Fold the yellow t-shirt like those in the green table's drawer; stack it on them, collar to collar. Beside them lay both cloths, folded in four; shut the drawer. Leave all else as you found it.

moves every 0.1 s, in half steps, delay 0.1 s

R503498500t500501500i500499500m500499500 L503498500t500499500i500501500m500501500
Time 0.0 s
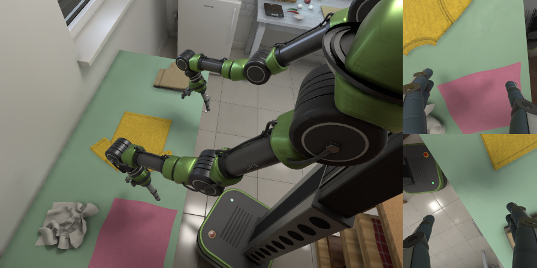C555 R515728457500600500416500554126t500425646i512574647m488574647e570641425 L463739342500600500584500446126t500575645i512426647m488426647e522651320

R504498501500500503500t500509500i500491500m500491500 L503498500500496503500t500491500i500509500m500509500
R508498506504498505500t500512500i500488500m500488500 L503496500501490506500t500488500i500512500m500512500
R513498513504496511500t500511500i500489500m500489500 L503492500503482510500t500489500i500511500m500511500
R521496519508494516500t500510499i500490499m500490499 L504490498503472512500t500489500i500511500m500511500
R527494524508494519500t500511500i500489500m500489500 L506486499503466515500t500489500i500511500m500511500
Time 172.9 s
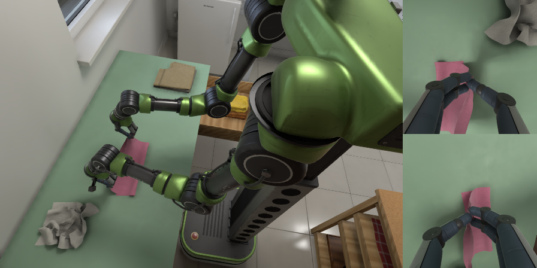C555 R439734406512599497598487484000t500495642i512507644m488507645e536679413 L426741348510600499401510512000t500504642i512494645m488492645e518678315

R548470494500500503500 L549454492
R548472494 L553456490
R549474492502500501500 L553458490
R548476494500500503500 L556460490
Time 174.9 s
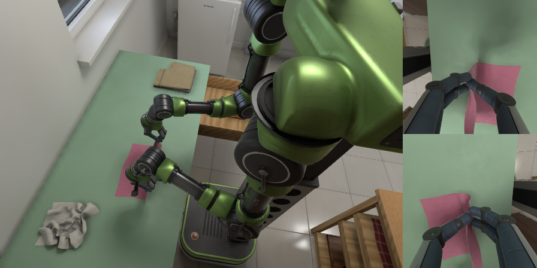C555 R471735401516599497597483484000t500495642i512507644m488507645e564681416 L466734341515599498402515512000t500504642i512494645m488492645e551681301

R494514501 L494518501499500489500
L497510500
hold
R501500498
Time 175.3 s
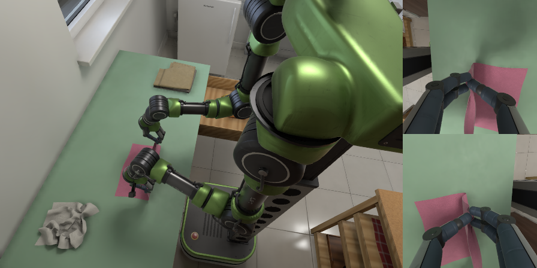C555 R470737402520598496597480484000t500495642i512507644m488507645e561681415 L465737341520598498403520512000t500504642i512494645m488492645e548681302

hold
hold
hold
hold
R497502500500500497500 L494502501500500497500
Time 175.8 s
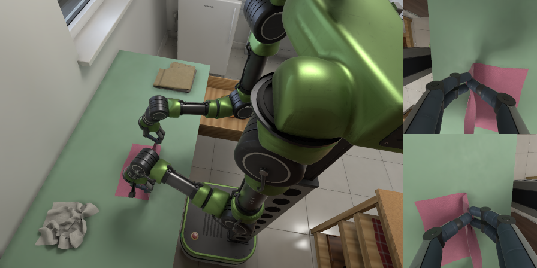C555 R470737401520598496597480484000t500495642i512507644m488507645e561681415 L465737341520598498403520512000t500504642i512494645m488492645e548681302

R490506503498500496500 L489506501
R482512504498500493500 L478512503499500494500
R474518505499500492500 L469516504499500492500
R469520504499500489500 L464520505499500489500
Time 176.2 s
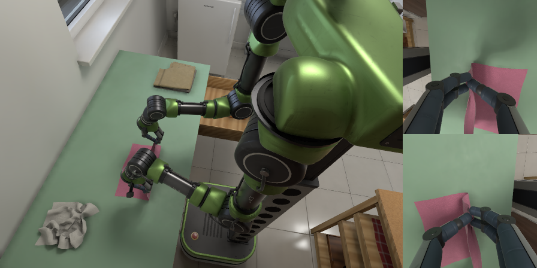C555 R468739402523597496596476485000t500495642i512507644m488507645e557682415 L462739342523597497404523512000t500504642i512494645m488492645e544682304

R466522504499500489500 L464520505499500489500
R468522506499500489500 L464522505499500489500
R469524504499500489500 L464522505499500492500
R471524505499500489500 L465522506500500490500
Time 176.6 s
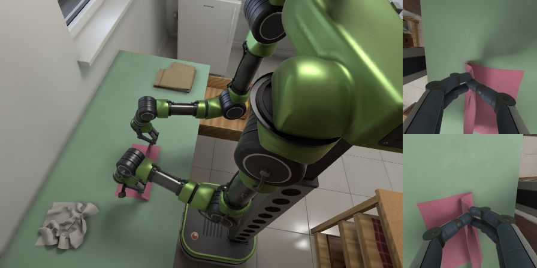C555 R462743403530595495594470485000t500495642i512507644m488507645e548681414 L456742343529596496405530512000t500504642i512494645m488492645e536681308

R471526505497500490500 L466524504499500489500
R471528505497500490500 L466526504499500489500
R472528504499500489500 L468528503499500489500
R472528504499500489500 L468530506499500489500
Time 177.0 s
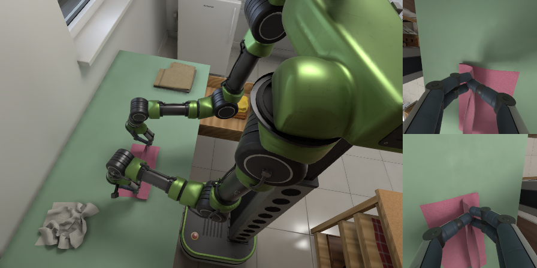C555 R457747403536593494592464485000t500495642i512507644m488507645e540680413 L451747343535593496407536512000t500504642i512494645m488492645e527680311

R472528504499500489500 L469530504499500489500
R475530503499500489500 L469530504499500489500
R476530505499500489500 L472530504499500489500
R479528504499500492500 L475530503497500490500
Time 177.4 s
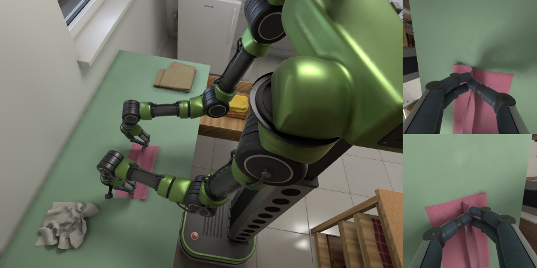C555 R453752404542591493589458486000t500495642i512507644m488507645e530678412 L446752344542591495410542512000t500504642i512494645m488492645e518678315

R480526503499500492500 L479528504499500492500
R484520501499500494500 L483522502499500492500
R490514500499500494500 L488516503
R494508501
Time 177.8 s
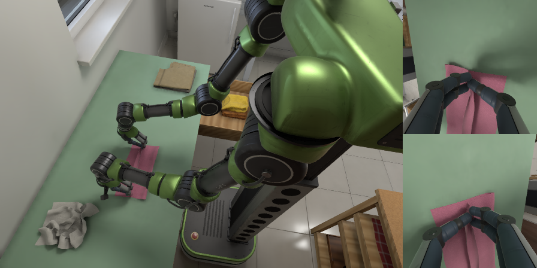C555 R450756404546589492587454486000t500495642i512507644m488507645e524675412 L442756345546588494412547511000t500504642i512494645m488492645e511675317

hold
hold
hold
hold
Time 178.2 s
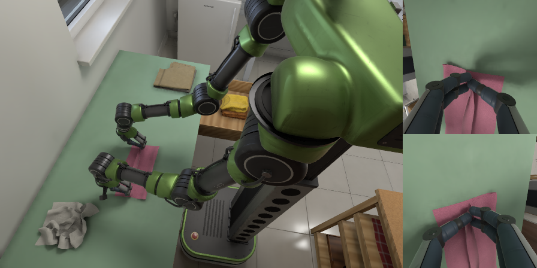C555 R450756404546588492587453486000t500495642i512507644m488507645e522675412 L442756345547588494412547511000t500504642i512494645m488492645e510675317

R500500500498500499500 L497500500500500497500
R494502501498500496500 L493502500499500494500
R489504501499500492500 L486504502499500492500
R483506502499500489500 L484508501499500489500
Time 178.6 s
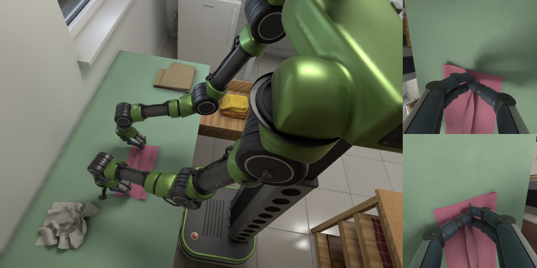C555 R449757404548587492586451486000t500495642i512507644m488507645e520674412 L441757345549587494414549511000t500504642i512494645m488492645e507674318

R480506503499500489500 L482506504499500489500
R483506502499500489500 L483506502499500489500
R488504503499500492500 L488504503499500492500
R493502502498500493500 L492502501499500494500
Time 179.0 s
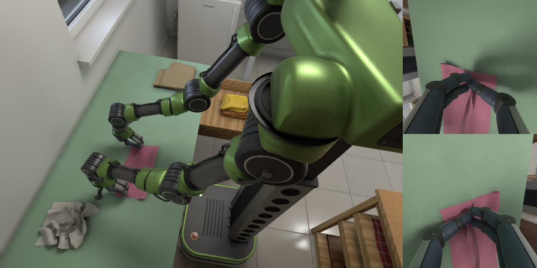C555 R446758405554584491583446487000t500495642i512507644m488507645e512670412 L438758345554584493417555511000t500504642i512494645m488492645e499670321

R496500502
hold
hold
hold
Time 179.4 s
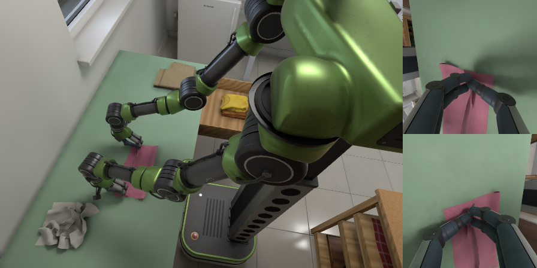C555 R445758405555583490582444487000t500495642i512507644m488507645e509668412 L437758345555583493418556511000t500504642i512494645m488492645e497669321

hold
R494494501503500510500t500504499i500496499m500496498 L494496501501500508500t500496498i500504498m500506498
R486492502504500521500t500498501i500501500m500501500 L488492503503500520500t500502500i500499500m500501499
R482490504505500529500t500490503i500507502m500507501 L485492503504500531500t500510502i500493501m500494501
R483492502506500535500t500489503i500508502m500508502 L485492503504500534500t500511503i500492502
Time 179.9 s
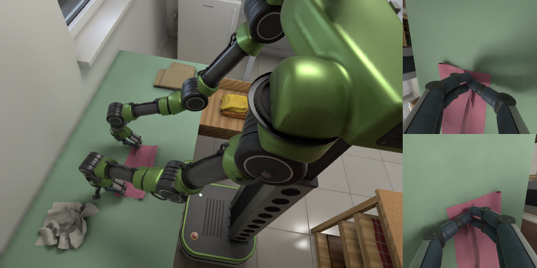C555 R443758405548587492586451486000t500493643i512509645m488508645e513671412 L435758346548587494413549511000t500507643i512493645m488492645e501671320

R485494503506500535500t500486503i500511502m500512502 L486494502505500536500t500514503i500488502m500489502
R485496503506500535500t500493501i500506501m500506501 L485496503504500534500t500507501i500493501m500494501
R482498504506500535500t500492500i500508500m500508500 L482498504504500534500t500508501i500492501m500492501
R480500503506500535500t500497500i500504500m500504500 L480500503504500534500t500504500i500496500m500496500
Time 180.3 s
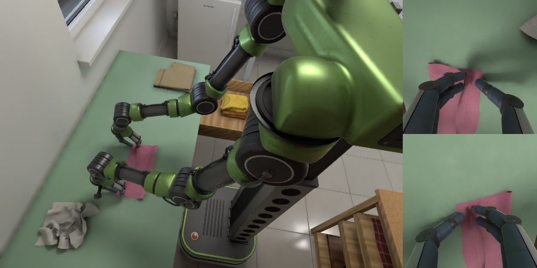C555 R440757406530595495594469485021t500480645i512518647m488518647e523675412 L432757346531595496406531512020t500519645i512482647m488483647e510675317

R480502503504500531500t500494500i500507500m500507500 L480502503503500532500t500506500i500494500m500493500
R480502503505500526500 L480502503504500528500t500503500i500496500m500496500
R483502502504500518500t500496500 L480500503503500520500t500504500i500495500m500495500
R483500502 L480500503i500497500
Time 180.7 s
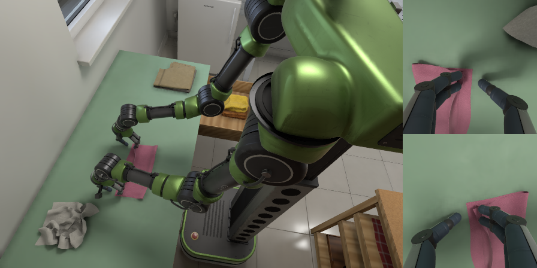C555 R436758407516599497597484484033t500475645i512524647m488524647e528677412 L429758347516599498402516513030t500524645i512477647m488477647e515677316

R483500502 L480500503
R482498504 L480498503
R482500504 L482498504
R483496502 L483496502
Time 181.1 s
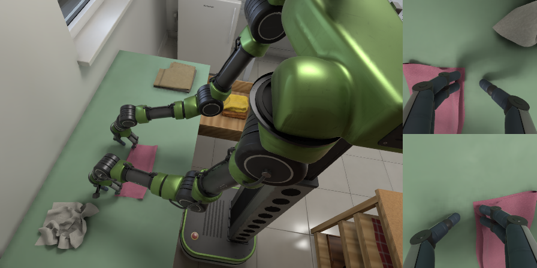C555 R433758407514599498598486484034t500474645i512525647m488525647e526676412 L425758347514599498402514512034t500526645i512475647m488475647e513676317

R486484502 L486484502
R492472501 L492472501
R493460500 L494460501
R496458499 L496458502
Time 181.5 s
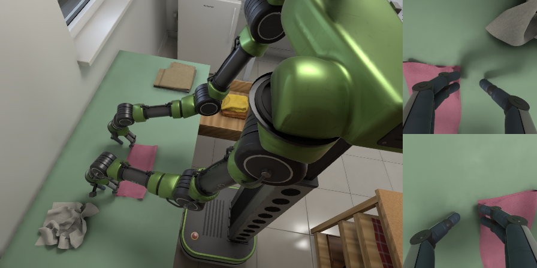C555 R431755407514599498598486484034t500474645i512525647m488525647e524676412 L423755348514599498402514512034t500526645i512475647m488475647e511676317

R497468498 L497468500
hold
hold
R500496500
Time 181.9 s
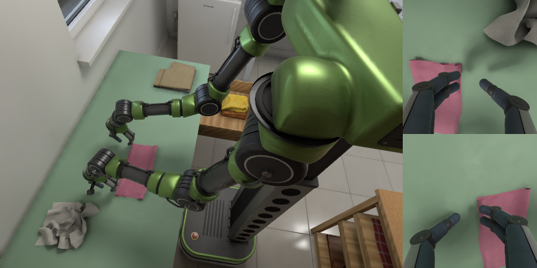C555 R430751407514599498598486484034t500474645i512525647m488525647e524676412 L422751348514599498402514512034t500526645i512475647m488475647e511676317

hold
hold
hold
R505498496499506502500t500496500i500504500m500504500 L506496492
R507498490500512503500t500487500i500513500m500513500 L511492483500498503500
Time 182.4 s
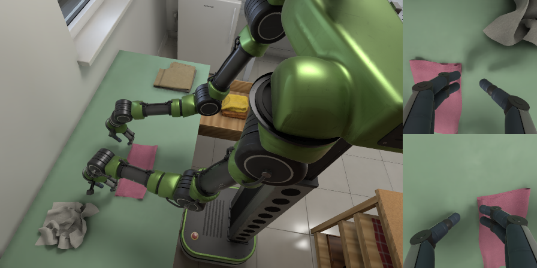C555 R430751407514599498598486484035t500473645i512526647m488526647e524676412 L422751348514599498402514512034t500526645i512475647m488475647e512676317

R512498484500520503500t500479500i500521500m500521500 L518486471501494506500
R513496480503528502500t500474500i500526500m500526500 L522482461500492507500
R515496477503532502500t500473500i500528500m500528500 L525480454500490507500
R517496475503534502500 L526480450500490507500
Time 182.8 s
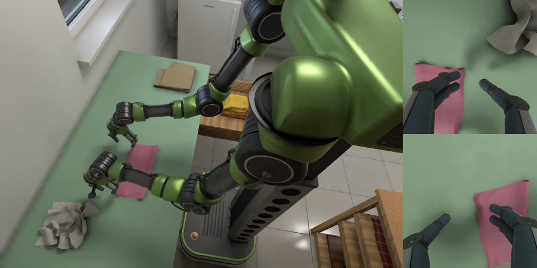C555 R432751404512599497595487471088t500447646i512552647m488552647e526676411 L425748342511599499401511509034t500526645i512475647m488475647e518678314

R517496475504534505500 L526482450500490507500
R517496475504536505500 L526482450500490507500
R517496475502536504500 L526480450501490508500
R518498473503536502500t500499500 L526480450501488508500
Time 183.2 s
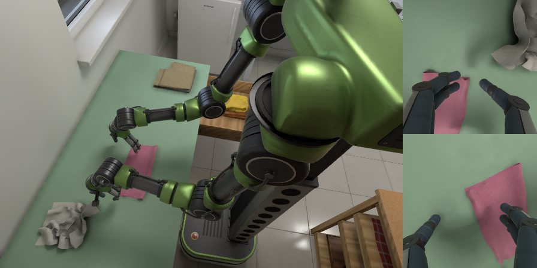C555 R434750400509600496588490453109t500437646i512563647m488563647e528677409 L429746334507600499400507503034t500526645i512475647m488475647e525680310

R517498475503534502500 L528480451500488507500
R518498473503534502500 L527480452500488507500
R517498475503534502500 L524480455500490507500
R517496475503534502500 L522482459500492507500
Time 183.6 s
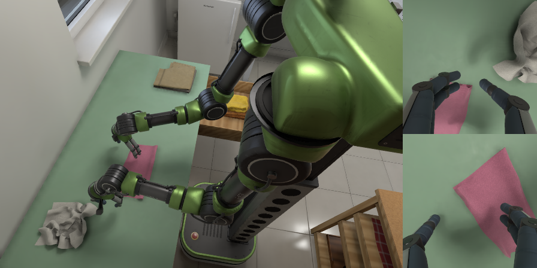C555 R437750396507600496577492437110t500436646i512563647m488563647e529677408 L433743327503600500400503497034t500526645i512475647m488475647e533681307

R517496475503534502500 L518486466499494504500
R517498475503534502500 L514490475499496504500
R518498473505536504500
R518498473504536505500 L505496494
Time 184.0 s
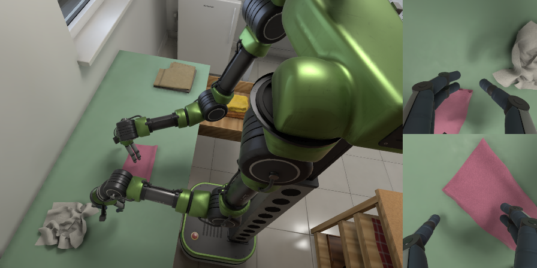C555 R439750392505600497564495423110t500436646i512563647m488563647e529677406 L435741322500600500400500494034t500526645i512475647m488475647e537681306

R518498473502536504500
R517498475502534504500
R517498475503534502500
R517498475503534502500
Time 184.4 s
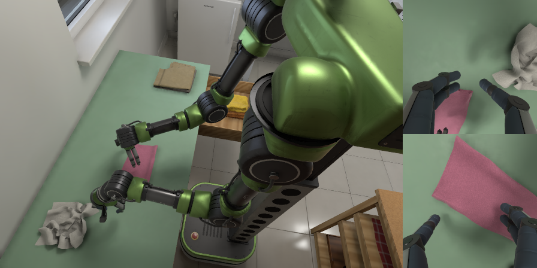C555 R441750388502600498548497412110t500436646i512563647m488563647e528676404 L435741322500600500400500494034t500526645i512475647m488475647e538681306

R517498475503534502500
R517498475503534502500
R518500473503534502500
R519504472502536501500
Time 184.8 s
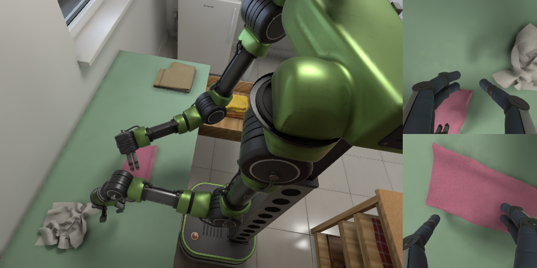C555 R444750384500600500530500405110t500436646i512563647m488563647e526675401 L435741322500600500400500494034t500526645i512475647m488475647e538681306

R519508472500536500500
R520510470500536500500
R519512472500534500500
R519514472500534500500
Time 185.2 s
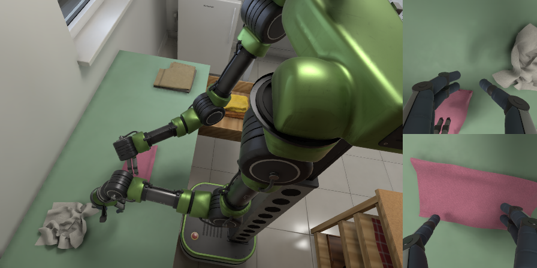C555 R447751379500600500511500401110t500436646i512563647m488563647e524674398 L435741322500600500400500494034t500526645i512475647m488475647e538681306

R518514473500534500500
R518518476500534500500
R515522481500530500500
R510526487500524500500
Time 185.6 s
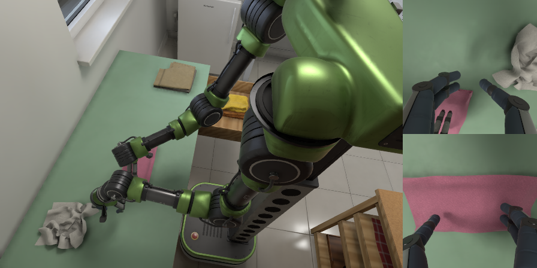C555 R449754375499600500492500400110t500436646i512563647m488563647e521672396 L435741322500600500400500494034t500526645i512475647m488475647e538681306

R508530493
R504530498500508500500
R503522500
hold
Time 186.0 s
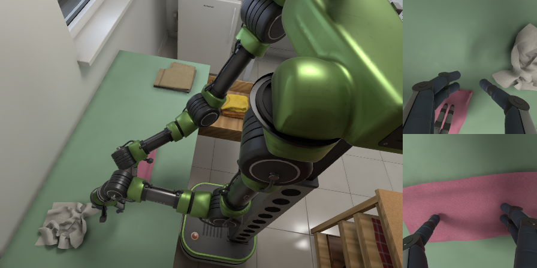C555 R450759374500600501486501401110t500436646i512563647m488563647e518671394 L435741322500600500400500494034t500526645i512475647m488475647e538681306

hold
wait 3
R502500501497500500500
R502500501494500501500
R502500501494496501500
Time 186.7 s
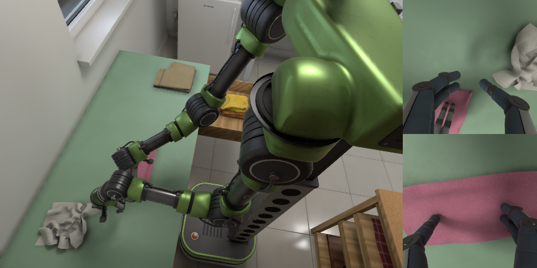C555 R450760374500600500485500401110t500436646i512563647m488563647e518671394 L435741322500600500400500494034t500526645i512475647m488475647e538681306

R502500501497490500500
R502500501498482499500
R502500501500476500500
R502500501500470500500
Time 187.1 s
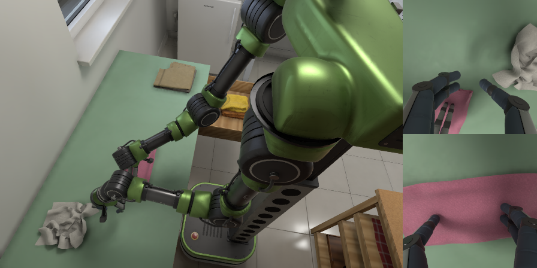C555 R450760374500600498491498400110t500436646i512563647m488563647e519671395 L435741322500600500400500494034t500526645i512475647m488475647e538681306

R503500500500466500500
R502500501499462502500
R502500501499462502500t500501500
R503500502499464502500
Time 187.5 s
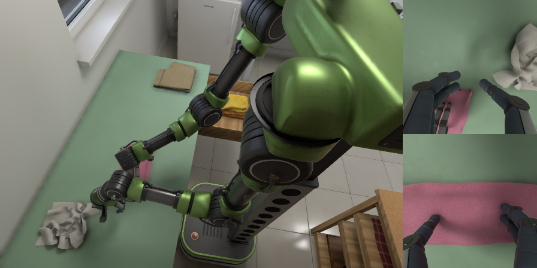C555 R450760374500600498510498400110t500435646i512563647m488563647e523673396 L435741322500600500400500494034t500526645i512475647m488475647e538681306

R502500501499466502500
R502500501500472500500
R502500501500476500500
hold
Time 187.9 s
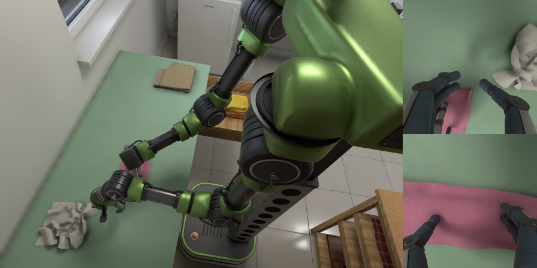C555 R450760374500600499527499404110t500436645i512563647m488563647e526674397 L435741322500600500400500494034t500526645i512475647m488475647e538681306

hold
hold
hold
R503502500
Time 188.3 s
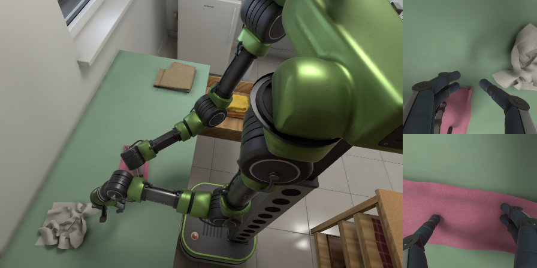C555 R450760374500600499532499405110t500436645i512563647m488563647e526675398 L435741322500600500400500494034t500526645i512475647m488475647e538681306

R503504500502498501500
R503504500502496501500
R502502501502492501500
R502504501500484500500
R503502502500476500500
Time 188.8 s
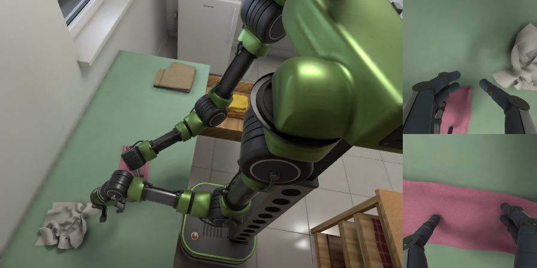C555 R449760374500600499535499406110t500436645i512563647m488563647e527675398 L435741322500600500400500494034t500526645i512475647m488475647e538681306

R504502501500468500500
R504502501500464500500
R503502500500462500500
R502502501500462500500
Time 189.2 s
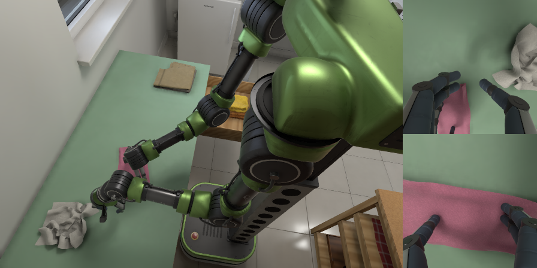C555 R450760374500600499551499414111t500436645i512563647m488563647e530676399 L435741322500600500400500494034t500526645i512475647m488475647e538681306

R502502501500464500500m500499499
R502502501500466500500
R503502502500470500500
R503502502500476500500i500499499
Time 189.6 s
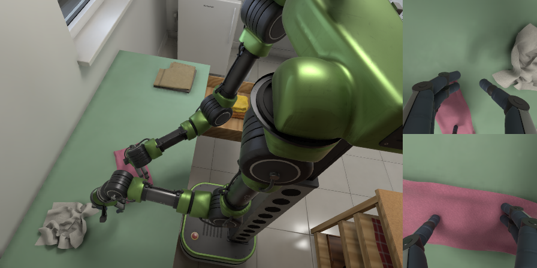C555 R450760374500600500566499425110t500436645i512564647m488562646e533677401 L435741322500600500400500494034t500526645i512475647m488475647e538681306

R502502501500484500500m500501500
Rm500501501
Ri500499500
Ri500500501
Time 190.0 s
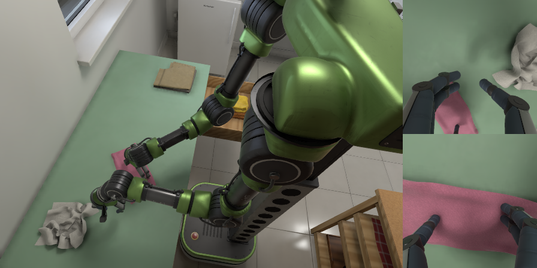C555 R449760374500600500571500430110t500436645i512563646m488563647e534678402 L435741322500600500400500494034t500526645i512475647m488475647e537681306

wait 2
R504502501500492500500
R504502501500484500500
R506502499500474500500
R504502498500466500500
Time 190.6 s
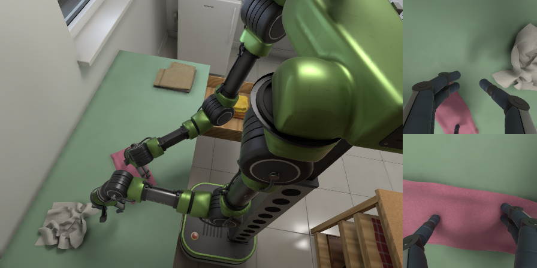C555 R450760374500600500575499433110t500436645i512563647m488563647e535678403 L435741322500600500400500494034t500526645i512475647m488475647e538681306

R504502498499460502500
R504502498499458502500m500499500
R506502499499456502500
R506502499500456500500
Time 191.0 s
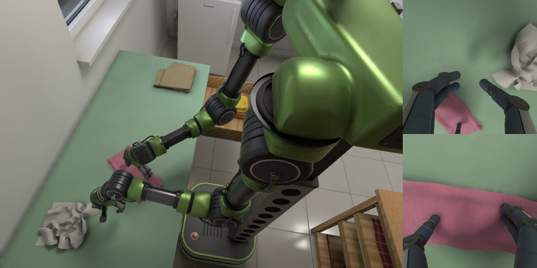C555 R450760373500600499587499450110t500436645i512563647m488563647e538679405 L435741322500600500400500494034t500526645i512475647m488475647e538681306

R506502499500456500500
R506502499500456500500t500500501
R504502498500456500500
R505502496500456500500
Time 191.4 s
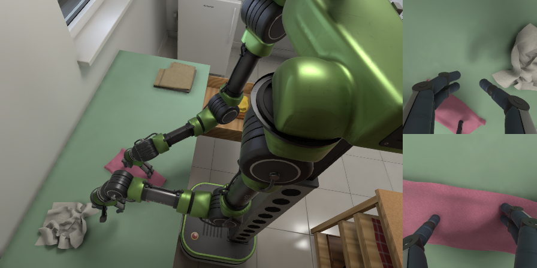C555 R450760373501600500596499472110t500435646i512563647m488563647e541680407 L435741322500600500400500494034t500526645i512475647m488475647e537681306

R505502496500456500500t500501500
R505502496500456500500i500499500
R504502498500458500500t500504501i500496501m500497501
R506502499500462500500t500508501i500493501m500493501
